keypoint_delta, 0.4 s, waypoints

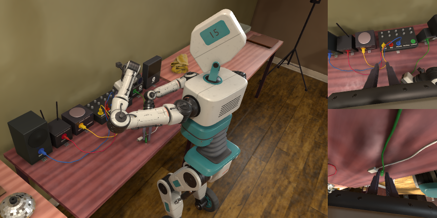R 26 1160 1185, 1 70 -71, 100 1 1, 19. L -154 927 1233, -31 93 22, 57 0 82, 26. Base. Camera 1180, 7 61 79, 99 -11 0

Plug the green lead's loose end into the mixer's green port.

R500496500518501501480500501 L500500500 B500500500
